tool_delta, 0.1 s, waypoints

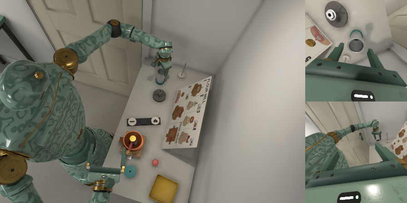R -122 826 167, 4 7 100, 98 18 -6, 110. L 128 1115 726, 1 100 0, -49 1 87, 72. Base. Camera 1260, 6 91 41, 100 -6 0

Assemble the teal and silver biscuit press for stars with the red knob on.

R500500500500500500500 L491496435507491449468 B500500500
